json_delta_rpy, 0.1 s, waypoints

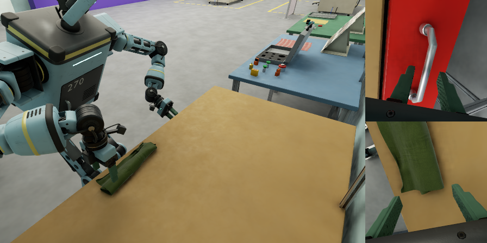R 465 -337 878, 1 -1 -100, 98 -21 1, 80. L 468 240 717, 86 -18 -47, -46 11 -88, 36. Base. Camera 895 -702 1438, -32 75 -58, 92 38 -1

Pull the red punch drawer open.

{"right": {"position": {"x": 0.0, "y": 0.8, "z": 0.1}}, "left": {"position": {"x": 17.3, "y": -3.5, "z": -8.5}, "rotation": {"roll": 0.2, "pitch": 0.8, "yaw": 0.0}}, "base": {"forward": 0.3, "left": -0.4, "turn_left": 0.0}}
